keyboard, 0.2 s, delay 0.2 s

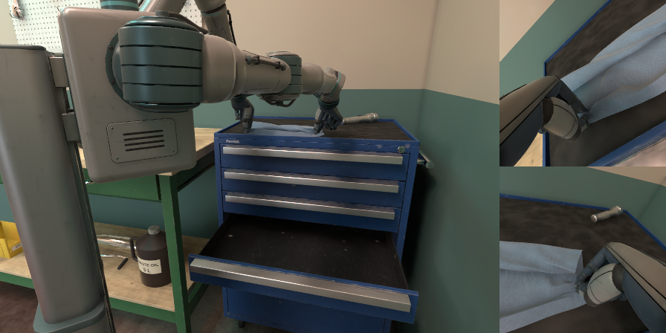R 240 206 1043, -33 90 27, 71 4 70, 0, tips 16 44 119, 17 56 121, 7 32 70, -8 28 64, -17 31 56. L -10 205 1098, 1 100 0, -28 1 -96, 0, tips 14 -44 119, 16 -57 121, 7 -32 70, -8 -29 64, -17 -31 56. Camera 606, -1 30 95, 100 2 0

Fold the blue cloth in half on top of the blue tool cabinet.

R> a1 r18 s2 L> r19 s2
